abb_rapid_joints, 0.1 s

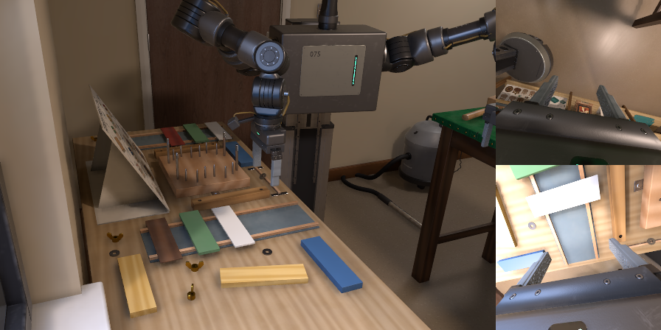R joints 123 35 -128 105 -66 21 56, 523 -303 147, 0 0 -100, -98 -17 0, 110. L joints 132 52 -136 114 -70 18 70, 461 410 146, 0 0 -100, 97 26 0, 74. Torso joints 718. Base. Camera 1574 -552 661, -89 17 -42, 18 98 2
T_ROB_R: MoveAbsJ [123.2,35.1,-128.1,105.2,-66.2,21.2,55.5], vmax, fine, tool0;
T_ROB_R: g_MoveTo 110.0;
T_ROB_L: MoveAbsJ [131.9,52.0,-135.7,114.0,-70.3,18.0,70.1], vmax, fine, tool0;
T_ROB_L: g_MoveTo 74.0;
Set_torso [717.5];
Set_base [0.0,0.0,0.0];

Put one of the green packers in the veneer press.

Set_base [55.1,0.0,0.0];
